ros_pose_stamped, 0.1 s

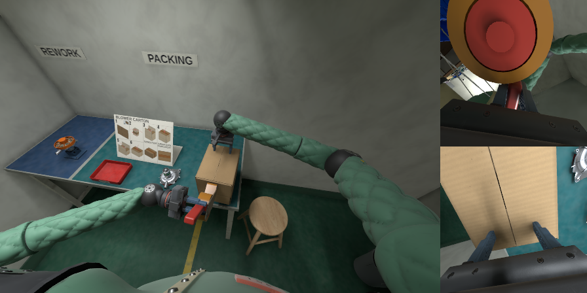R 739 46 226, 0 0 -100, 17 99 0, 78. L 377 93 300, -17 -99 0, 66 -11 74, 23. Base. Head 5 46. Camera 142 11 877, 69 6 -72, 8 -100 0
right_pose: {position: {x: 0.7389, y: 0.0460, z: 0.2257}, orientation: {x: 0.084, y: 0.996, z: 0.000, w: 0.002}}
right_gripper: {position: 0.0785}
left_pose: {position: {x: 0.3769, y: 0.0926, z: 0.2998}, orientation: {x: 0.680, y: 0.198, z: -0.307, w: 0.635}}
left_gripper: {position: 0.0230}
base: {forward: 0.0000, left: 0.0000, turn_left: 0.000}
head: {pan: 0.082, tilt: 0.799}

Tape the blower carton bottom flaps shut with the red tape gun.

right_pose: {position: {x: 0.7371, y: 0.0459, z: 0.2201}, orientation: {x: 0.084, y: 0.996, z: -0.001, w: 0.000}}
right_gripper: {position: 0.0799}
left_pose: {position: {x: 0.3869, y: 0.0906, z: 0.3343}, orientation: {x: 0.662, y: 0.244, z: -0.349, w: 0.616}}
left_gripper: {position: 0.0000}
